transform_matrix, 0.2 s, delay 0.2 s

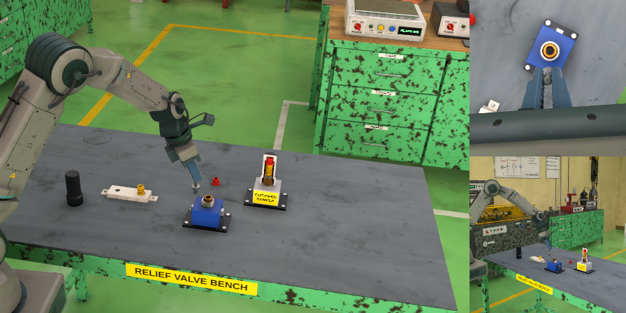R 498 -379 158, 15 -31 -94, -90 -43 0, 9. Camera -742 -533 955, 86 4 -51, 7 -100 5
matrix: 0.401 -0.904 0.145 0.498 -0.848 -0.427 -0.314 -0.379 0.346 0.003 -0.938 0.158; gripper: 0.009

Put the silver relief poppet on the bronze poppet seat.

matrix: 0.387 -0.911 0.141 0.494 -0.854 -0.412 -0.317 -0.386 0.347 0.003 -0.938 0.159; gripper: 0.000
